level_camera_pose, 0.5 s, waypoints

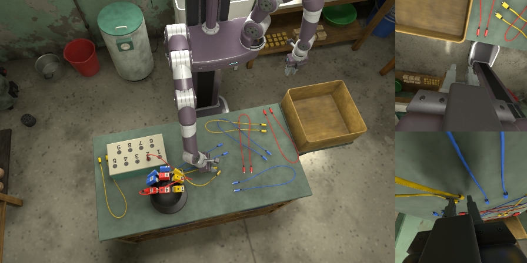R 89 1409 428, 50 87 4, -7 0 100, 29. L 490 1192 878, 0 100 0, -98 0 -20, 26. Base. Camera 1446, 1 91 41, 100 -1 0
R522852357550587504493500600029 L622798470500600500402500480026 B500500500

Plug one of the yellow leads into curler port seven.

R523855357550587503492500600029
